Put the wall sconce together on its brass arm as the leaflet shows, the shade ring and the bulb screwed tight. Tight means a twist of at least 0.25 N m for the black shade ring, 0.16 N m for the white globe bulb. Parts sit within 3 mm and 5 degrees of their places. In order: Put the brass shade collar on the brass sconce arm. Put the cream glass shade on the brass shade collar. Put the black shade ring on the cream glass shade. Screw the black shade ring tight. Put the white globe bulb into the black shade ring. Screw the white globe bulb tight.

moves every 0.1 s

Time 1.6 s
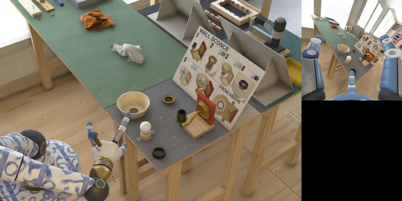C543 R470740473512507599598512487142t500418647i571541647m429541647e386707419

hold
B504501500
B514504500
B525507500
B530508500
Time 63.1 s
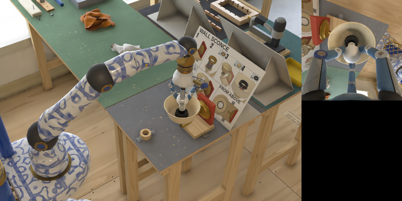C543 R532764536500600500407500463039t500474646i524513646m476515646e460705498

R499500500500500500500
hold
hold
Rt500511496i483492493m515491494
R500501500
R501503500
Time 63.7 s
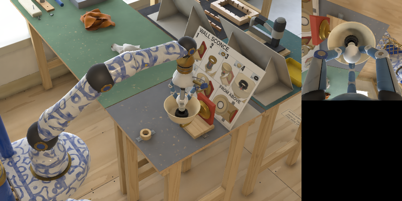C543 R532765536500600500407500463039t500474646i524514646m476514646e460705498

R501505499
R500506499
R500505500
R500505500
R500505500
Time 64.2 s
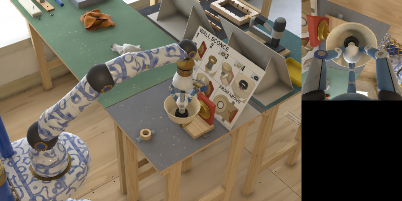C543 R532768536500600500407500463039t500474646i524514646m476514646e460706497

R500505500
R500505500
R500505500
R500505500
R500505500
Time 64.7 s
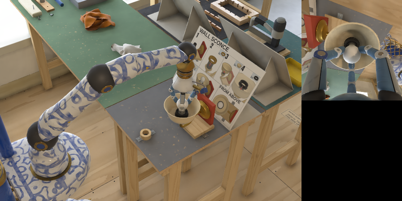C543 R532770536500600500407500463039t500473646i523513646m475514646e461706497

R500500500
R500499499
hold
hold
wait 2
R500500499500502500500t500513495i485492494m516494494
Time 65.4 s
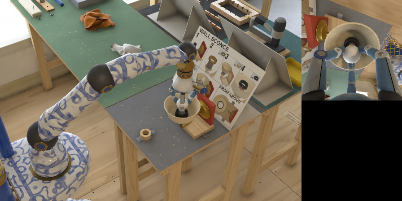C543 R532770536500600500407500463039t500473646i523513646m475514646e461706497

R499500499500511500500
R499500499500523500500
R499500498500537500500
R499500498500549500500
R499500499500554500500
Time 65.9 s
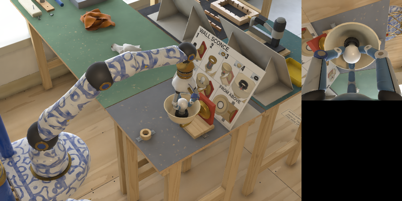C543 R532770536500600501403500526039t500473646i524513646m475514646e460705499

R498500499499554500500
R498500499499554500500
R498500499500555500500
R498500499500555500500
R498500500500554500500
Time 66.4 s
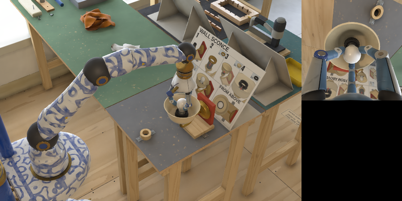C543 R532771536500600501473499596039t500474646i523513646m475515646e457704503

R498500500500554500500
R498500500500554500500
R498500501500555500500
R498500501500555501500
R499500501500554501500m516491493
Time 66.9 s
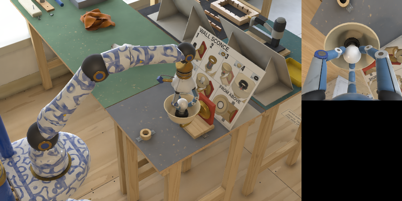C543 R532771536500600500570499572039t500474646i524514646m475515646e455703508

R499500502499554500500
R499500502499554500500
R500500501500554500500
R500499501500554500500
R500499501500554500500
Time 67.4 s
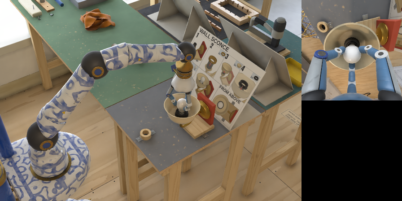C543 R532771536500600499597500476039t500474646i524514646m476515646e454704513

R500500501500554500500
R500500501500554500500
R500500501500554500500
R501499500500553500500
R501499500500553500500
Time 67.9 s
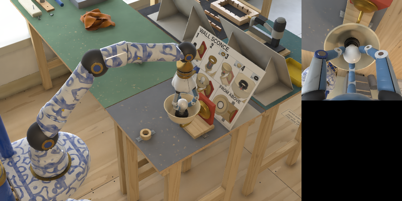C543 R532771536499600499529500404039t500474646i524514646m476515646e454705517

R500500499500554499500
R500500499501554499500
R500499499501554500500
R500499499500554500500
R500499499500554500500m515492494
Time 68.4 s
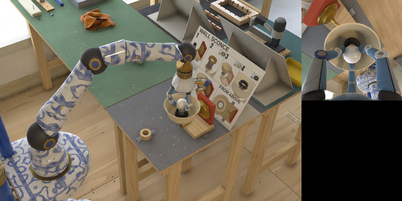C543 R532771536500600500432500427039t500474646i524513646m476515646e452706522

R499499499500554500500
R499500499500551500500
R499500498500540500500e498510519
R499500498500526500500e497521533
R499499500500513500500e498517526
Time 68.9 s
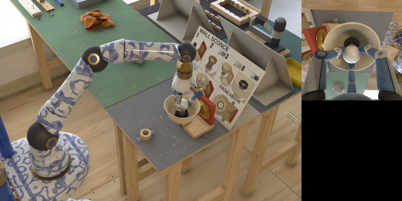C543 R532771536500600500400500491039t500473646i524513646m476514646e451712531

hold
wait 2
Rt500507498i492496497m507496498
R499498499t500499500i499500500m500500501
R499498499500498500500i501500500m499501500
R499498499500493500500t500499500i501501500m499501500
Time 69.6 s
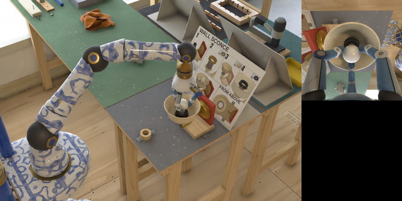C543 R532771536500600500400500492042t500471647i525513647m474514647e451713534

R499498500500474500500t500499499i502501499m499501499
R500499501500454500500t500498500i502502500m498502500
R500500501500445500500t500495499i504503500m497502500
R500500500500443500500t500495500i504503501
R500500500500443500500t500497500i503502500
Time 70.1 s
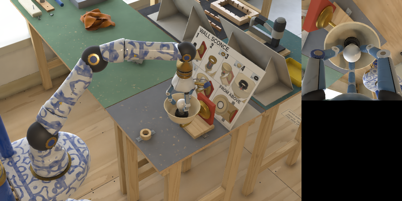C543 R532771536499600500438499422051t500466646i529516646m472517646e452710530

R500499500500443500500i501501500e500496493
R500499500500443500500
R500500500500443500500
R500500499500443500500
R500500499500443500500
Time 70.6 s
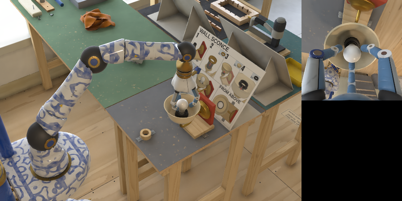C543 R532771536500600499542499409053t500465647i530517646m471517646e452708525

R500499500500443500500
R500500500500444501500
R500500500500444501500
R500500500500443500500
R500499500500443500500
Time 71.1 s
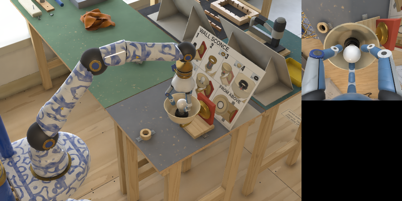C543 R532771536500600500600500496053t500465647i530517646m471517646e453705519

R500499500500443500500
R500500500500444500500e501499494
R500500500500444500500
R500500500500443500500
R500500499499443500500
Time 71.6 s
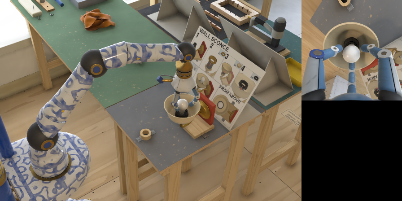C543 R532771536501600500549499587053t500465647i530517646m471517646e453704515

R500500500499443500500
R500499500500443500500
R500499499500443500500
R500500500500444500500
R500500501500444500500
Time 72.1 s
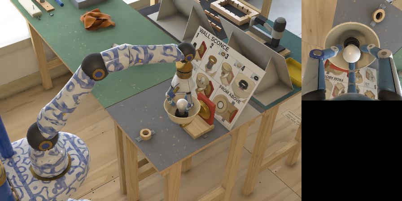C543 R532771536500600500445500583053t500465647i530517646m471517646e455704509

R500500500500443500500
R500500499500443500500
R500500499500446500500
R500500500500459500500
R500500500500472500500e500499500
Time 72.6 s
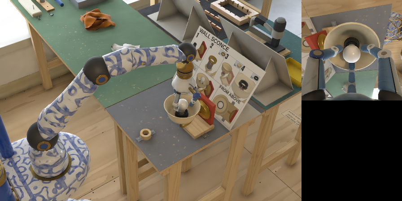C543 R532771536500600501400500499053t500465647i530517646m471517646e457704505

R500501500500478500500
R499501501500480500500e503501493
R499502500500480500500e512505477
R500501499500482500500e516509468
R501500499500487500500e515511472
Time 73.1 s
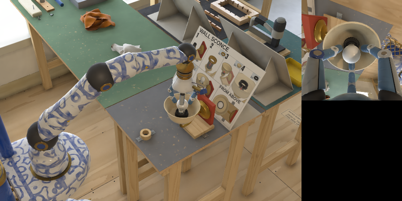C543 R532771536500600500408500460053t500465647i530517646m471517646e461706497

R500499500500492500500e510508482
hold
hold
hold
hold
R500499501t500505500i496498500m503498500
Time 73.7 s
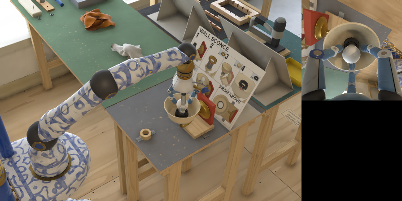C543 R532771536500600500411500454053t500465647i530517646m471517646e464708492

R500499501500501500500
R500500501t500505500i496498500m503498500
R500500500500502500500t500505500i496498500m503498500
R500500500500504500500t500505500i499500500m503498500
R500500500500509500500t500499500i501500500m503498501
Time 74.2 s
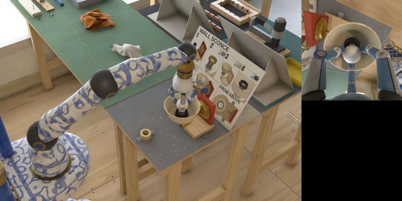C543 R532771536500600500409500459042t500472647i527515647m475514646e464708493

R500500500500520500500t500499500m501500501
R500500500500532500500t500506498i492496497m505497498
R500500500500543500500t500512496i486492495m511493495
R500500500500550500500t500515495i482490493m516489492
R500499500500553499500i484491494
